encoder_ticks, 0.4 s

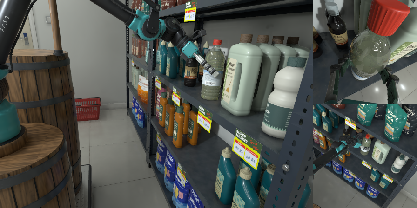R joints -97 28 118 -37 51 -130, 231 789 992, 39 68 -62, 87 -50 0, 73. Camera 937 311 1130, -89 29 -34, 29 95 4
945,2365,3385,1622,2627,573,73

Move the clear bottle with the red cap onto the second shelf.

945,2361,3380,1622,2627,574,64
